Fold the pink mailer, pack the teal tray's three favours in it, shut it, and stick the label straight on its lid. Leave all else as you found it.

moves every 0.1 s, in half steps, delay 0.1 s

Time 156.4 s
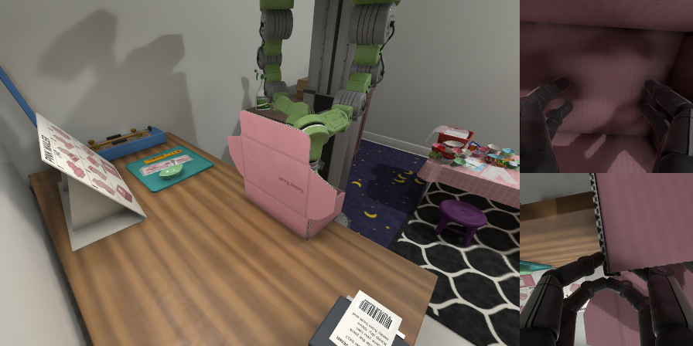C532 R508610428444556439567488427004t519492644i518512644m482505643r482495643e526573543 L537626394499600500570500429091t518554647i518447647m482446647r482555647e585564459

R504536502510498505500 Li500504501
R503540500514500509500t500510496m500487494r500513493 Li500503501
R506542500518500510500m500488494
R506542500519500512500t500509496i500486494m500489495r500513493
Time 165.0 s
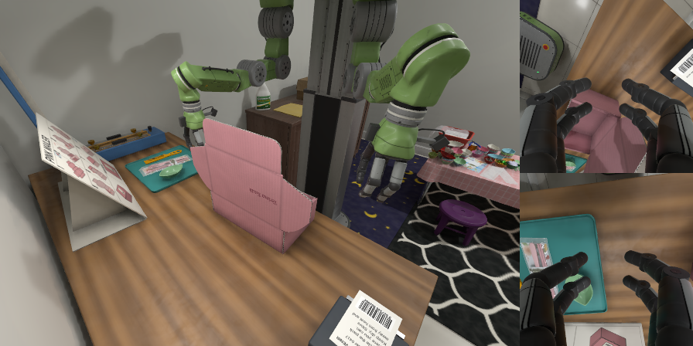C532 R448602448501600501567500426045t518470647i518531646m482530647r482470647e501545508 L565577355489599501477499403037t518526646i518474646m482473647r482526646e590538427

B517542501
B517541501
B513532501
B507517500
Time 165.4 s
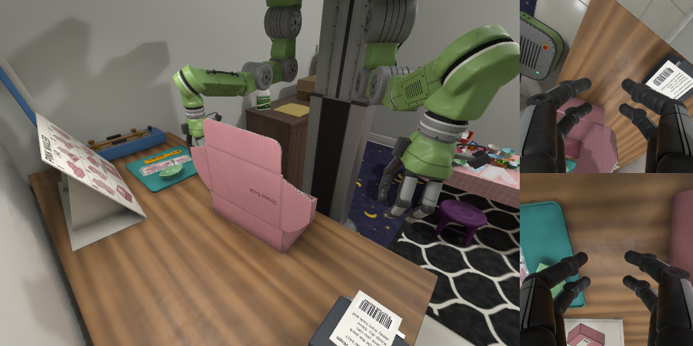C532 R456602429500600502567502426045t518470647i518531646m482530647r482470647e508545491 L573579335488599503478500403037t518526646i518473646m482473647r482526646e597538411

hold
hold
L497494517
L504506502
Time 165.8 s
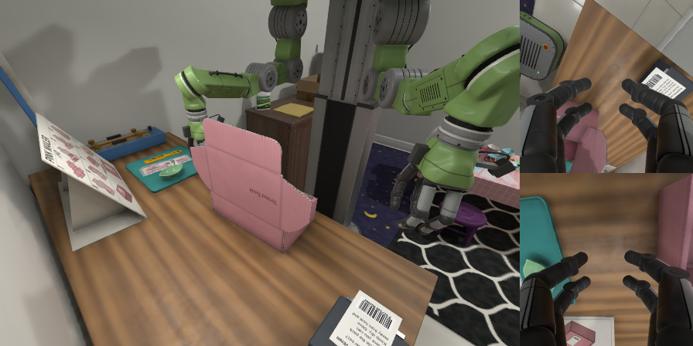C532 R457602429501600502567501426045t518470647i518531646m482530647r482470647e509545491 L573577335489599502477499403037t518526646i518473646m482473647r482526646e597538411

hold
hold
hold
hold
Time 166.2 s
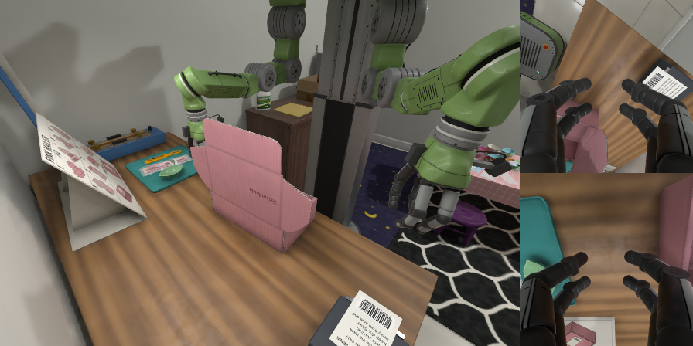C532 R457602427501600502567501426045t518470647i518531646m482530647r482470647e509545490 L574579334488599502477500403037t518526646i518473646m482473647r482526646e597538410

hold
R486500529
R470500544
R462502553
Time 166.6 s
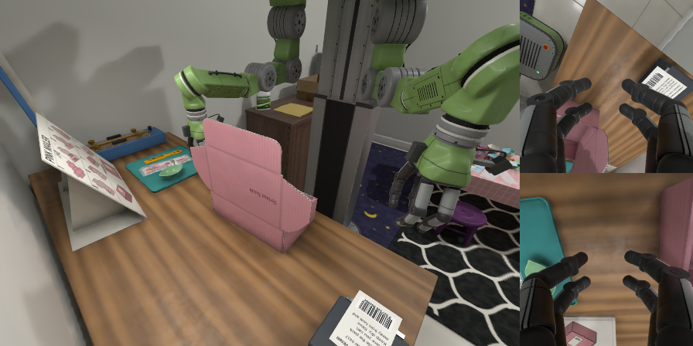C532 R455601431501600502567501426045t518470647i518531646m482530647r482470647e508546492 L573578335488599502477499403037t518526646i518473646m482473647r482526646e597538410

R462502553 L503500506
R462500553
R463500554499500501500
R462502555
